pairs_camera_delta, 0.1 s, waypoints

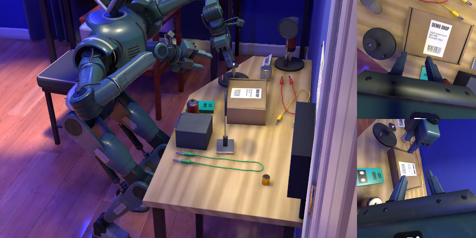R 93 -206 1827, 79 11 60, 50 -67 -55, 45. L 202 -224 1974, 36 82 45, -17 53 -83, 43. Base. Camera 1848, -4 -84 -54

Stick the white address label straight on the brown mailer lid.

R: position x=+0 y=+0 z=+0 rotation rx=-0.3 ry=+0.5 rz=+0.2 | L: position x=-5 y=-24 z=+9 rotation rx=+0.2 ry=-0.2 rz=+0.2 | base forward=+0 left=+0 turn_left=+0.0
